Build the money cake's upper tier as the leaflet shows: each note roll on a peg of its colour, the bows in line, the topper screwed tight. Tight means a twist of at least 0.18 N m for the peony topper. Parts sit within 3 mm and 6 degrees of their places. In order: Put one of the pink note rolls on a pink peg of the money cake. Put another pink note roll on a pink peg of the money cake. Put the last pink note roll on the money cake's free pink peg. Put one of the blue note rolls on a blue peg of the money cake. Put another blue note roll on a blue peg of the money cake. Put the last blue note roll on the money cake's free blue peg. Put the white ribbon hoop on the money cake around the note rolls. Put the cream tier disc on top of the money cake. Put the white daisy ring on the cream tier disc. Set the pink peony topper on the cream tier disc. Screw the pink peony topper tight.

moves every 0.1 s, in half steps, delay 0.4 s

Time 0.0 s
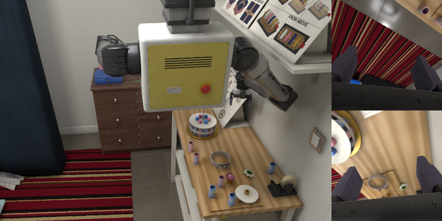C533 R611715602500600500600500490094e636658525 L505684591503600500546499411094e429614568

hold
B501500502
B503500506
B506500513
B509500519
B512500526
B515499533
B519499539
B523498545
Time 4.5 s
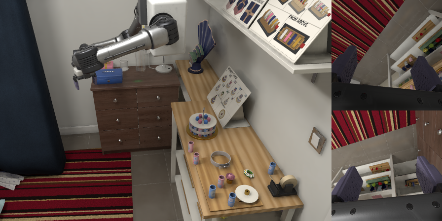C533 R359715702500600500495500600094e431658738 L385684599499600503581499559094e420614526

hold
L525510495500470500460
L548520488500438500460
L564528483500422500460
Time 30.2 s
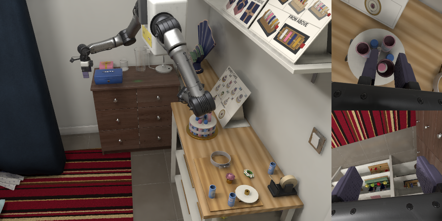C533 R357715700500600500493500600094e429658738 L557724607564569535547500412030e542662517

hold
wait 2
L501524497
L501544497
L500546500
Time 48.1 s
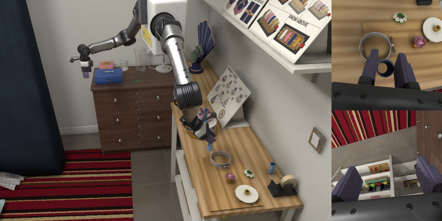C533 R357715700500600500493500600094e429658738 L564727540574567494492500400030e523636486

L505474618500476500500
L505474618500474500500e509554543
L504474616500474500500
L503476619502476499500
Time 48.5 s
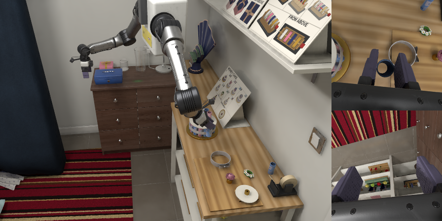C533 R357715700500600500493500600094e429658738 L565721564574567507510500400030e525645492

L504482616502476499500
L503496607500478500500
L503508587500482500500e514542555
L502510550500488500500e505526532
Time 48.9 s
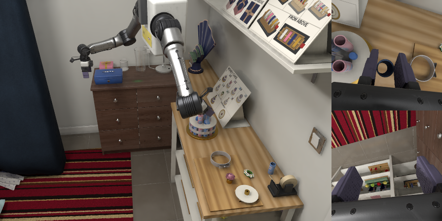C533 R357715700500600500493500600094e429658738 L566716588572567520527500404030e528656502

L499504517
hold
L499500498
hold
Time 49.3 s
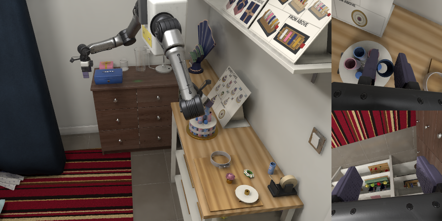C533 R357715701500600500493500600094e429658738 L567716606569567529539500408030e531665513

hold
hold
L499502498
hold
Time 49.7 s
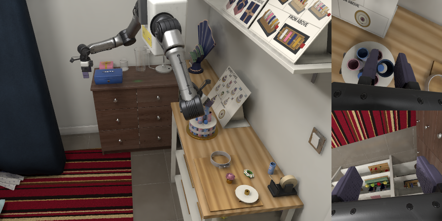C533 R357715700500600500493500600094e429658738 L567716606568567529540500408030e531665513

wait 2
L500524500
L501548502
L499560503
L498556501
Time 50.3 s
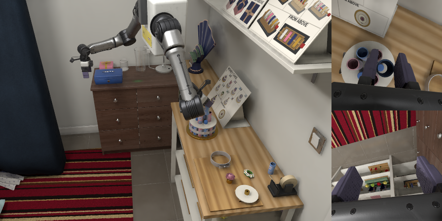C533 R357715700500600500493500600094e429658738 L567716606568567529540500408030e531665513

L499546498
L500536500
L500528500
L500524500501500502515
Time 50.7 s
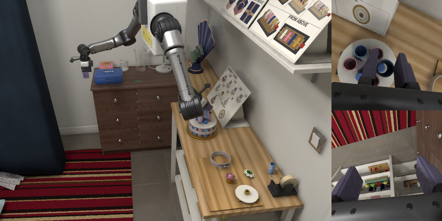C533 R357715700500600500493500600094e429658738 L567726606569567529540500408030e529668516

L500516500501500502504
L500508500
hold
hold
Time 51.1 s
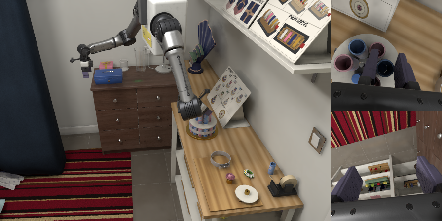C533 R357715700500600500493500600094e429658738 L567732606569567529540500408030e529669517

hold
hold
hold
L503468498e498492489
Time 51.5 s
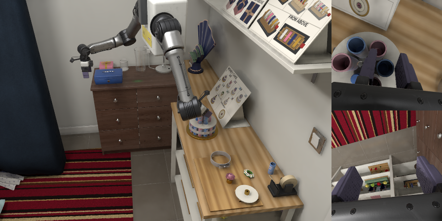C533 R357715700500600500493500600094e429658738 L566735606568567530540500408034e529670518

L508436493500502500500
L522418475500508500500
L541424455499512498516
L562456436499518498500
L572492422500522500500
L578516416502524499500e509470472
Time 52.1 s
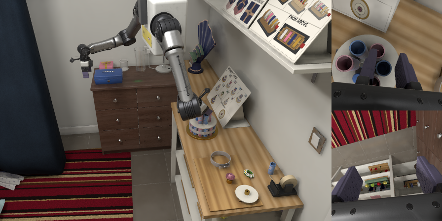C533 R357715700500600500493500600094e429658738 L567726605568567529539500408034e530666514

L579522414501524497500e505476476
L577526415499524498500e506480483
L577526415499524498500e509480488
L577526415500524500500e511484491
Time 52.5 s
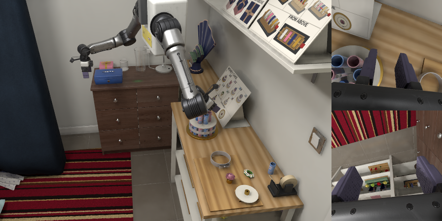C533 R357715700500600500493500600094e429658738 L580719591572567519526500403035e534658506

L576526416500524500500
L576524416499524498500
L576524416499524498500
L576526416500524500500
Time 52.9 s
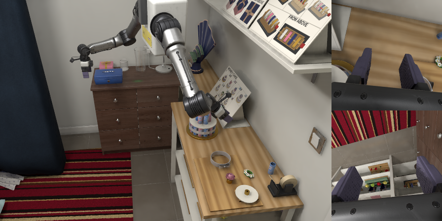C533 R357715700500600500493500600094e429658738 L596725574575566507509500400050e535654504

L576526416500524500500e528496511
L574526417499524498500e529498518
L574524417499524498500e528504523
L576526416500524500500e526512529
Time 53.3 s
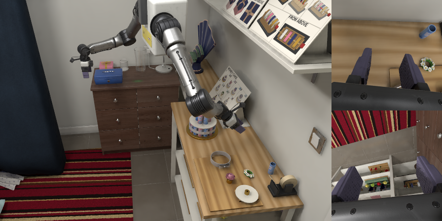C533 R357715700500600500493500600094e429658738 L612730556575565494492500400050e539653504

L576528416500524500500
L572532418499524498500
L570536422499524498500
L557546436500520500500
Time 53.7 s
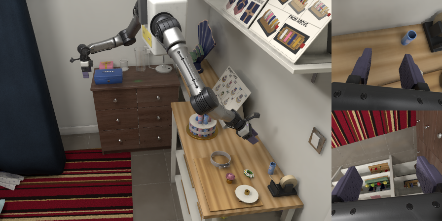C533 R357715700500600500493500600094e429658738 L627735539574565481476500403050e545653509

L545548450500514500500
L523534472500508500500
hold
L500502500
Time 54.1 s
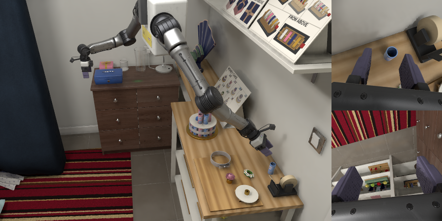C533 R357715700500600500493500600094e429658738 L642742522570564469460500409050e553658521

hold
hold
hold
hold
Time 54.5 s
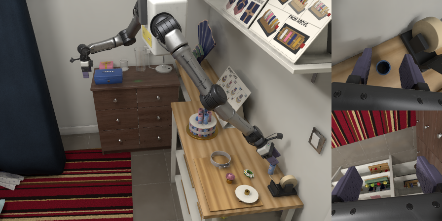C533 R357715700500600500493500600094e429658738 L646748517568564466455501411050e556661529

L503520501
L504540500499500498473
L500542504500500500500
L498524504e528508586
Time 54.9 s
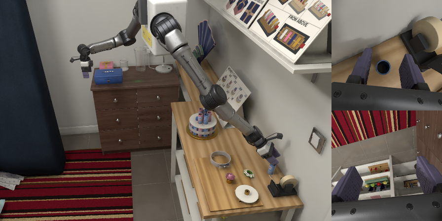C533 R357715700500600500493500600094e429658738 L646748517568564466455500411050e556661529

Le518502554
L502500499
hold
hold
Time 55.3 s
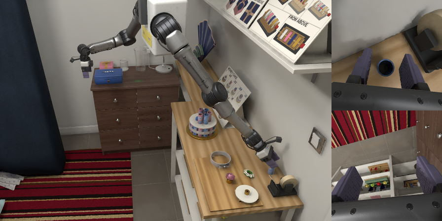C533 R357715700500600500493500600094e429658738 L646755517569564466455500411050e561664545

hold
hold
L496498505500498500500
L495484508500496500500
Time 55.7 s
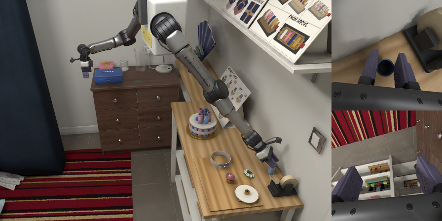C533 R357715700500600500493500600094e429658738 L647755517569564466455500411029e563664549

L492470502
L494466506500496500500
L494472510500494500500
L484470516500490500500
L468458533500482500500e475462419
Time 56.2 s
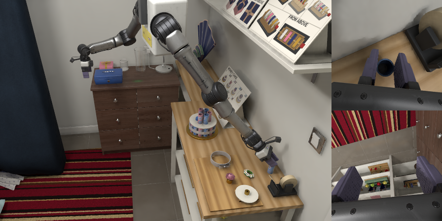C533 R357715700500600500493500600094e429658738 L646753518569564466456500410029e557663535

L451452550500474500500e469454409
L438452564500468500500e467454417
L434456574500462500500e468460431
L432460577500460500500e472464445
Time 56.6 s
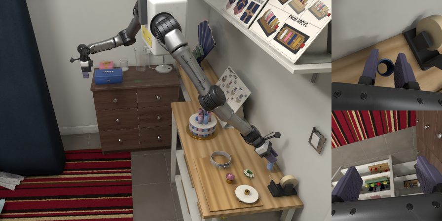C533 R357715700500600500493500600094e429658738 L644747520570564469460500409029e554660525

L432466577500460500500e476470456
L432468577502462499500
L430468578502462499500
L429468577500460500500
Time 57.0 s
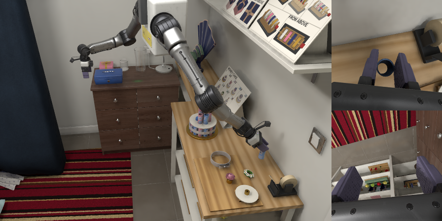C533 R357715700500600500493500600094e429658738 L631736534576564487483499401029e546650506

L429466577500460500500
L431468576500460500500
L430468578501462502500
L430468578500462500500e494488490
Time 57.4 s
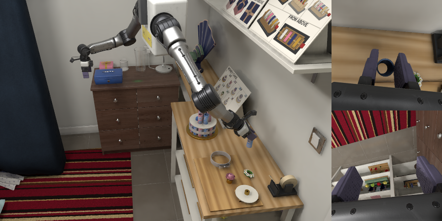C533 R357715700500600500493500600094e429658738 L617730550576564507510500400029e543644499

L428468578502462499500e493492492
L426468576502460499500e497492495
L428468575500460500500e503494498
L428466575500460500500
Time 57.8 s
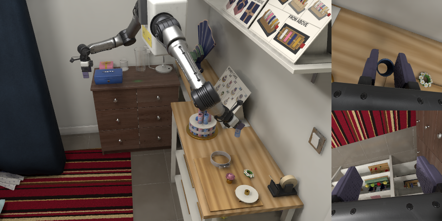C533 R357715700500600500493500600094e429658738 L602723566571565527536500407029e542640496

L426468576501462502500
L426466576501462502500
L426468576500462500500
L425468574500462500500
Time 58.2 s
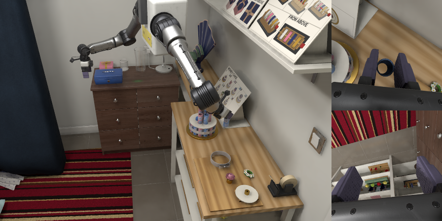C533 R357715700500600500493500600094e429658738 L587716581561564546560499420029e542639496

L425472574500462500500
L425476574501460502500
L426484572501462502500
L434504562500466500500e520532537
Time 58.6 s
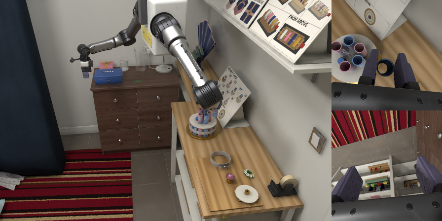C533 R357715700500600500493500600094e429658738 L574710595549564559577500437029e545639497

L448522549500474500500e510536536
L470522527501486502500e504522523
L489510509500494500500
L500502500
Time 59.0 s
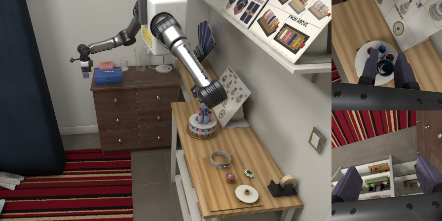C533 R357715700500600500493500600094e429658738 L557705612529564571593500462029e552644505

L502500499500500500500
L502504499
L500526500
L500550500
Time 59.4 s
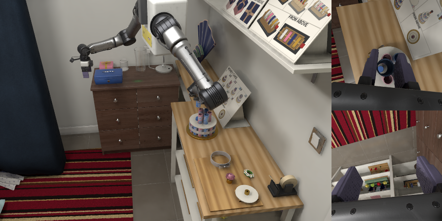C533 R357715700500600500493500600094e429658738 L552709617522564573596500472029e552647508

L501562502
L500564500
L500564500
L497562499
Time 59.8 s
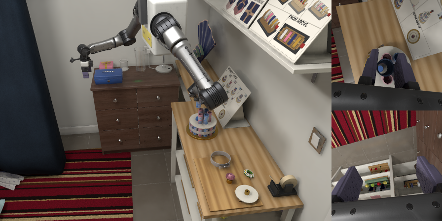C533 R357715700500600500493500600094e429658738 L552712617522564573596500471029e551649509

L500550500
L500538500
L502528499
L500524500500500500515
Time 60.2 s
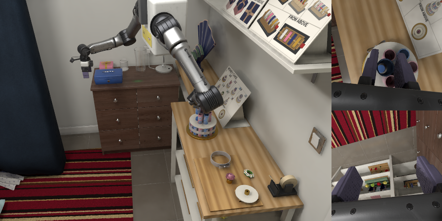C533 R357715700500600500493500600094e429658738 L552725617522564574596500471029e547656513

L499516498500500500505
L499510498
hold
hold
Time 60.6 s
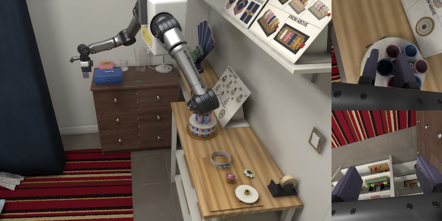C533 R357715700500600500493500600094e429658738 L552733617522564573596500471029e545659514

hold
hold
hold
hold
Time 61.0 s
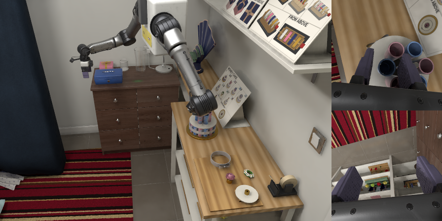C533 R357715700500600500493500600094e429658738 L551735617522564574596500471037e544660515

hold
hold
L502466499e509484488
L503432494498502501500e525462476
L512420470489504504500e541438467
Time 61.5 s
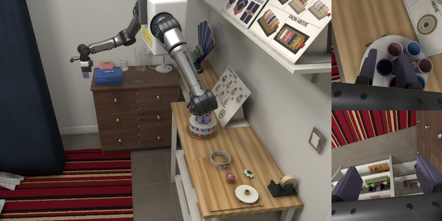C533 R357715700500600500493500600094e429658738 L552735617522564573596500471034e544660515

L517434446479510508540e544430465
L522470431471516510540e534438471
L523504428466520513540e525458483
L522524431464524514540
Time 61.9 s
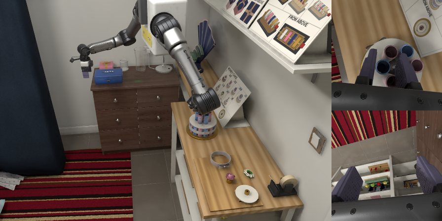C533 R357715700500600500493500600094e429658738 L552726616522565573596500470034e546656512

L523530433465528516538
L520530432467530519500
L521530434468532521500
L520528432470536520500
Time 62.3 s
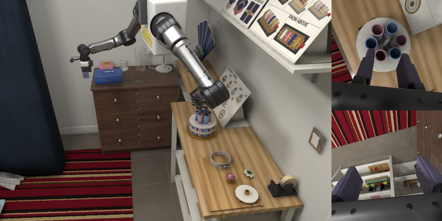C533 R357715700500600500493500600094e429658738 L557722600524582551590500457049e554643506

L520528432471540522500
L518530429475544524500
L522530427479550524500e496492493
L522532424484556524500e490492487
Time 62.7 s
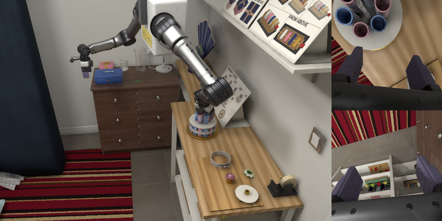C533 R357715700500600500493500600094e429658738 L561728586521594526578500438078e557640506

L520532421485562523500e489492486
L526534417491568519500
L526534415495576512500
L527536416499580505500
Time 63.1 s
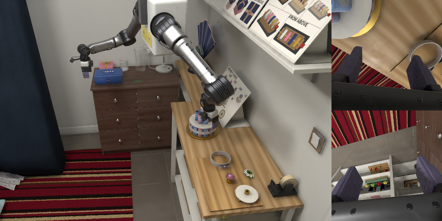C533 R357715700500600500493500600094e429658738 L565734571509599506552501414078e556638504

L528534418499580503500
L528534421500582500500
L529532423500582500500
L526532426500582500500
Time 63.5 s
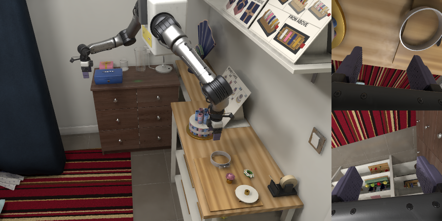C533 R357715700500600500493500600094e429658738 L570741554500600500502500400078e553636501

L527530428500582500500e480510493
L524532430499582498500
L520534432499580498500
L522538438500576500500
